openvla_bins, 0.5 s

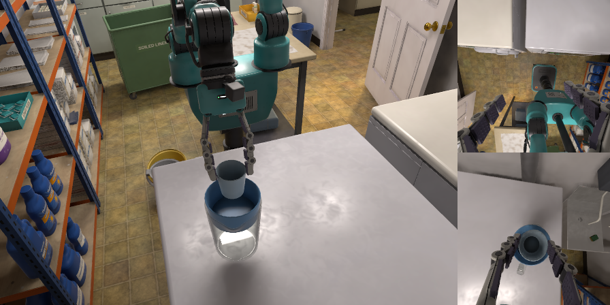R 3 29 642, 13 97 21, -98 15 -9, 57. L 292 -482 946, 7 77 63, -85 37 -37, 116. Camera 664, -7 -77 -63

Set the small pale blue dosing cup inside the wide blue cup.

130 157 151 128 128 128 113 128 128 128 128 128 128 255
